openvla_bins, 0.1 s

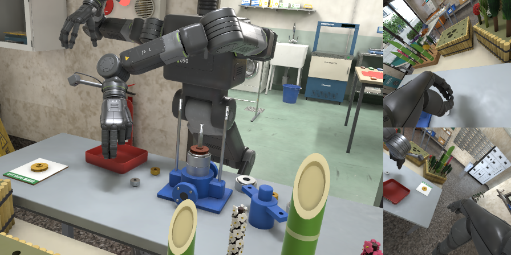R -386 -295 1219, -7 95 31, -50 24 -83, 96, tips 15 -12 123, 21 106 124, 4 106 125, -13 107 122, -28 104 102. L -212 63 889, -7 95 32, -24 -32 92, 10, tips 15 -34 124, 24 -58 126, 6 -58 125, -10 -43 56, -22 -42 51. Base. Camera 455, 7 -95 -31

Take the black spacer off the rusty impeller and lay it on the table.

128 128 128 128 128 128 255 128 128 128 128 128 128 128 128 128 128 128 128 128 128 128 127 142 133 128 128 128 0 128 128 128 128 128 128 128 128 128 128 128 128 128 128 128 128 128 128
